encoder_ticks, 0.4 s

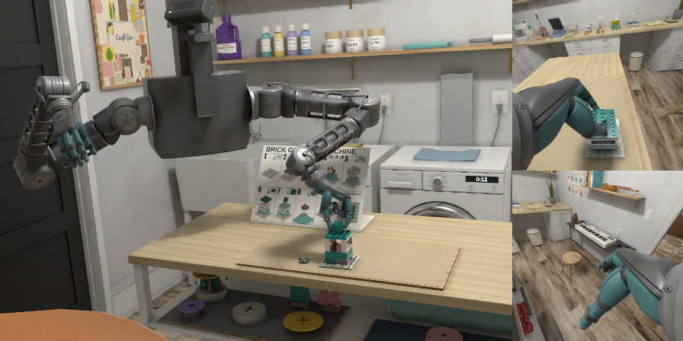R joints -12 60 52 135 83 -93 48, 380 -383 393, 11 41 -91, 97 -26 0, 96, tips 15 -12 123, 21 106 124, 4 106 125, -13 107 122. L joints 80 62 -107 128 28 -87 151, 489 274 125, 38 -19 -91, -42 -91 1, 15, tips 15 -26 124, 15 -67 125, 7 -44 63, -10 -43 56. Torso joints 436. Base. Camera 1935 -416 645, -93 29 -21, 31 95 -7
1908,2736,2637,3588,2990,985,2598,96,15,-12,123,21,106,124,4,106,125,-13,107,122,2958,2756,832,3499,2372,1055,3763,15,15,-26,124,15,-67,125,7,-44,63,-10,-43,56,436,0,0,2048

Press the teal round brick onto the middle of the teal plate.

1908,2736,2637,3588,2990,984,2598,96,15,-12,123,21,106,124,4,106,125,-13,107,122,2950,2747,830,3489,2360,1057,3769,0,16,-40,121,17,-54,121,7,-44,63,-10,-43,56,436,0,0,2048
